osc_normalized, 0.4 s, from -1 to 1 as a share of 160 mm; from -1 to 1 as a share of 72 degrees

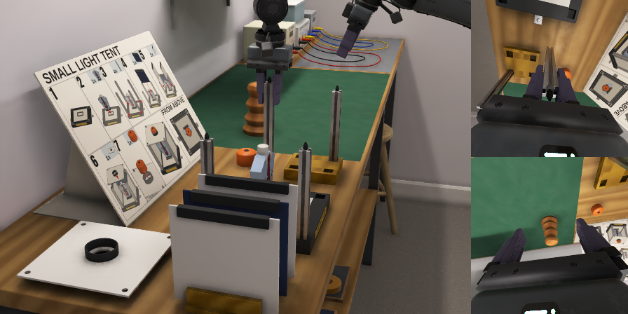R 366 -233 268, 37 1 -93, 0 100 1, 94. L 491 99 211, 0 0 -100, 100 -1 0, 24. Base. Camera 151 1441 606, 28 -89 -36, -95 -30 -1

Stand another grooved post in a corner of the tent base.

[0.000, 0.000, 0.000, 0.000, 0.000, 0.000, -1.00, 0.220, 0.490, -0.051, 0.000, 0.000, 0.000, 0.98, 0.000, 0.000, 0.000]
